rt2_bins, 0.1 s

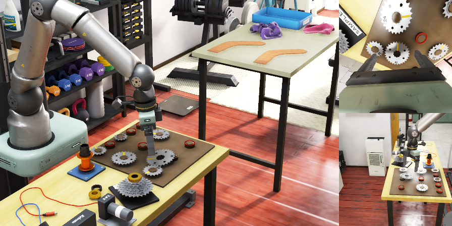R 508 90 70, 7 7 -100, -64 77 1, 107. Camera 1442 -1097 900, -53 73 -43, 81 58 -1

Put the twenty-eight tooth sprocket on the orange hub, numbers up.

0 131 132 123 129 125 141 6
